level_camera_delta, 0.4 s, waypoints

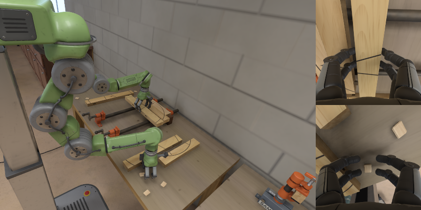R 47 783 599, 0 100 0, 22 0 -98, 32, tips 18 -24 131, 18 24 131, -18 24 131, -18 -24 131. L -24 710 1098, 0 100 0, -77 0 -64, 52, tips 18 34 146, 18 -34 146, -18 -34 146, -18 34 146. Base. Camera 807, 7 52 85, 99 -13 0

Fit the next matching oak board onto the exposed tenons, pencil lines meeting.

R501522503501497500501t500500500i500500501m500500500r500500500 L497517499500500500485t500487497i500520495m500520495r500480495 B500500500
